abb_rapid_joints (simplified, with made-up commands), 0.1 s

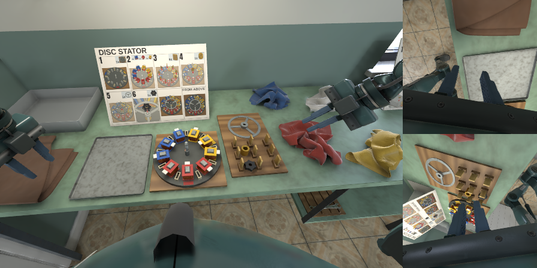R joints 32 83 -28 108 -71 71 -95, 428 -344 183, 25 50 -83, -86 -28 -43, 16. L joints 89 77 -89 114 -90 90 -75, 392 364 147, 0 0 -100, 93 -37 1, 41. Torso joints 381. Base. Camera 109 -9 510, 69 -7 -72, -11 -99 0
T_ROB_R: MoveAbsJ [32.0,83.2,-27.8,107.8,-70.9,71.0,-95.4], v10, fine, tool0;
T_ROB_R: g_MoveTo 15.5;
T_ROB_L: MoveAbsJ [89.2,77.1,-89.2,113.6,-90.2,89.8,-75.0], v10, fine, tool0;
T_ROB_L: g_MoveTo 41.1;
Set_torso [380.8];
Set_base [0.0,0.0,0.0];

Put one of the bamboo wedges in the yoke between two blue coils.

T_ROB_R: MoveAbsJ [42.9,76.9,-40.7,106.5,-72.2,71.4,-99.2], v600, fine, tool0;
T_ROB_L: MoveAbsJ [91.3,77.2,-91.2,113.6,-89.8,89.5,-75.0], v100, fine, tool0;
Set_torso [379.9];
Set_base [-0.1,-0.1,0.0];
